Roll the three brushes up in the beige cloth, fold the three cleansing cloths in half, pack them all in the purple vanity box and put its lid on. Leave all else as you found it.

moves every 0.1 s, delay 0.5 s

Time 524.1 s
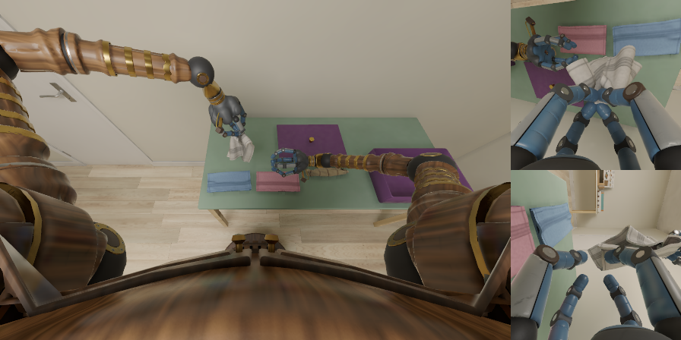C563 R526701365400509500494430571045t500468679i532500679m500532679r468500679e634616308 L481645373533595502432525431006t500514675i510504674m498488673r487498674e370543330 E500562

L500497495499500498500
hold
hold
hold
hold
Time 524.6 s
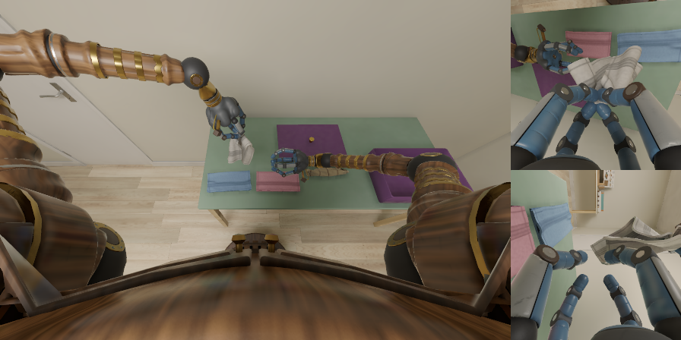C563 R526701365400509500494430571045t500468679i532500679m500532679r468500679e634616308 L482642368537593501434527429006t500514675i510504674m498488673r487498674e366542327 E500562

hold
hold
hold
hold
hold
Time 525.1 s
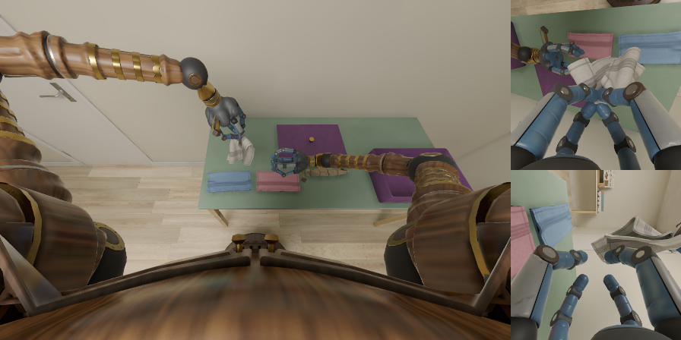C563 R526701365400509500494430571045t500468679i532500679m500532679r468500679e634616308 L482642367538593500435527429006t500514675i510504674m498488673r487498674e365543326 E500562

hold
hold
hold
hold
hold
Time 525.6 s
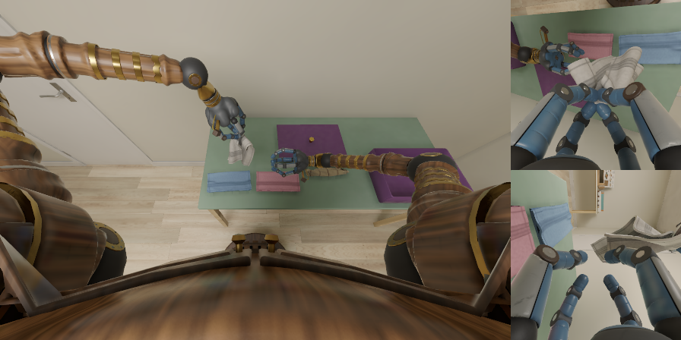C563 R526701365400509500494430571045t500468679i532500679m500532679r468500679e634616308 L482642367538593500435527429006t500514675i510504674m498488673r487498674e365543326 E500562

hold
hold
hold
hold
hold
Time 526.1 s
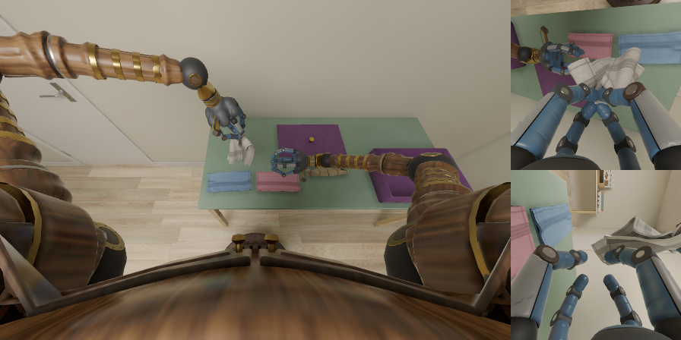C563 R526701365400509500494430571045t500468679i532500679m500532679r468500679e634616308 L482642367538593500435527429006t500514675i510504674m498488673r487498674e365543326 E500562

hold
hold
hold
R499499499
R497498498e498506497
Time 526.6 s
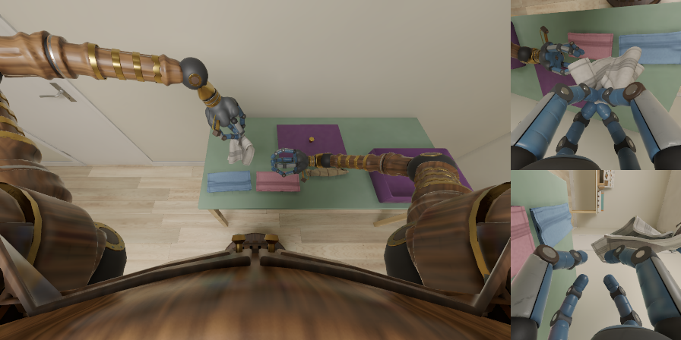C563 R526701365400509500494430571045t500468679i532500679m500532679r468500679e634616308 L482642367538593500435527429006t500514675i510504674m498488673r487498674e365543326 E500562

R494497497i499500500m500499500e499508494
R490496495500501501500e499506495
R485495495500502501500r501500499
R482494494t500501500
R479493493500502500500i499500500m500499500r501500500
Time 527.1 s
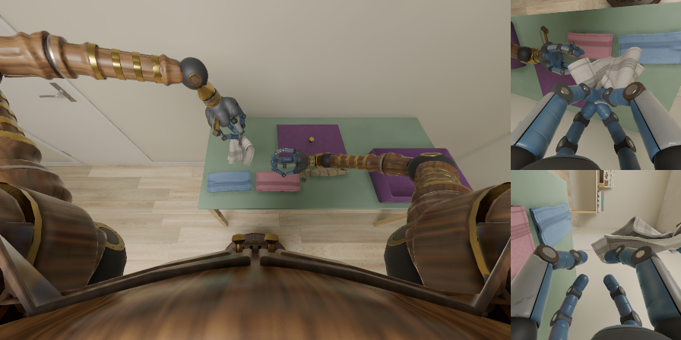C563 R525701365400509500494430571045t500468679i532500679m500532679r468500679e634616308 L482642367538593500435527429006t500514675i510504674m498488673r487498674e365543326 E500562

R477493493t500502499i495500498m500496498r504500498
R477493493501502500500t500501500i499500500m500499500r501500500
R477493494501502501500t500502500i496500499m500497499r503500499
R478494494500502501500t500504498i493500497m500493497r506500497
R480495495t500500501i501500501m500501501r499500501
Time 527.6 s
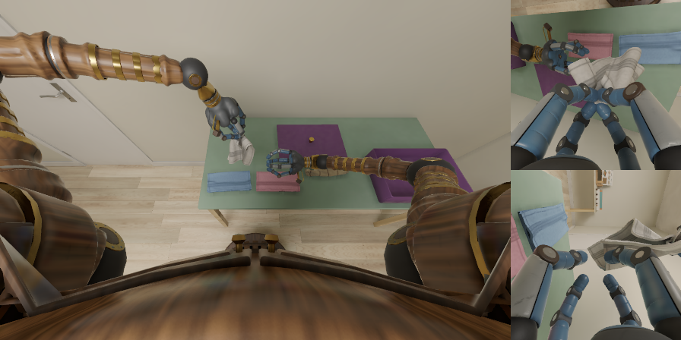C563 R518699363400508502496430571044t500468679i532500679m500531679r469500678e635619305 L482642367538593500435527429006t500514675i510504674m498488673r487498674e365543326 E500562

R483496496500502500500t500498501i502500501m500503501
R485497497t500501500i499500500m499500500r500500501
R486498498t500501501i501500501m500500501r500500501
R486498499t500503499i496500499m500497499r503500499
R486499499t500500501i501500501m500501501r500500501
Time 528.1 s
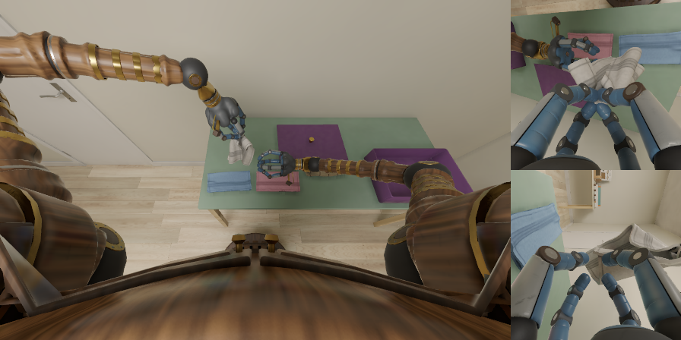C563 R506696360400507505499429571035t500472677i525500677m500526677r474500676e634621304 L482642367538593500435527429006t500514675i510504674m498488673r487498674e365543326 E500562

R487499499m500500501
R488499499t500500501m500500501
R489499499t500501500
R491499499i499500499r502500499
R493498499i499500500m500499500r501500500
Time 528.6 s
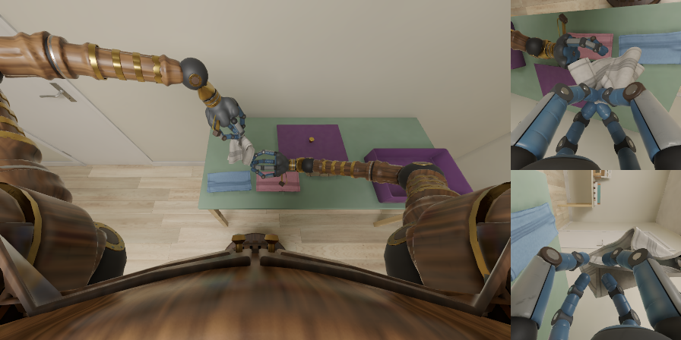C563 R498695360400507507500429571036t500472678i526500678m500527678r473500678e631624304 L482642367538593500435527429006t500514675i510504674m498488673r487498674e365543326 E500562

R496499499
R498499499
hold
hold
hold
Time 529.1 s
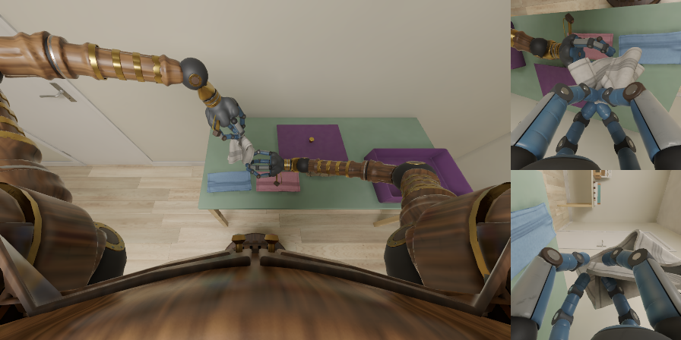C563 R492695360400507507500429571035t500473679i527500678m500527679r473500679e628626306 L482642367538593500435527429006t500514675i510504674m498488673r487498674e365543326 E500562

hold
Rt500503500i498500500m500497500r503500500
Rt500504499i495500498m500495498r506500498
Rt500502500i498500500m500498500r502500500
hold
Rt500502500i499500501m500499501r501500501
R499500498t500503499i497500499m500497499r504500499
Rt500508497i490500495m500489495r511500495
